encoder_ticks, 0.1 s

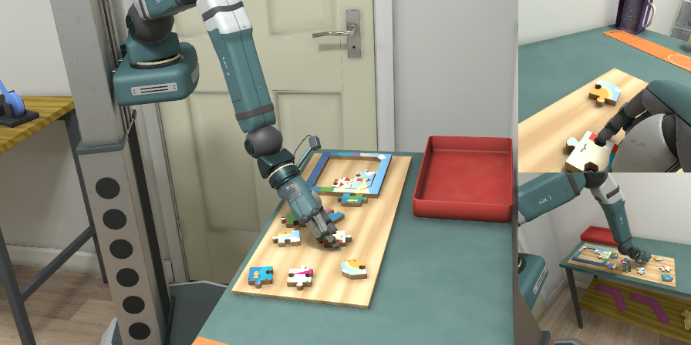R joints 59 62 98 -28 46, 424 -530 25, 54 -5 -84, -7 -100 1, 24, tips 15 19 125, 15 73 126, 7 43 70. Torso joints 701. Camera 304 -1659 699, -1 91 -42, 99 -4 -10
2715,2754,3158,1730,2574,24,15,19,125,15,73,126,7,43,70,701

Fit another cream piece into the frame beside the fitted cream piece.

2715,2746,3163,1732,2574,28,15,15,125,15,77,126,7,43,71,701
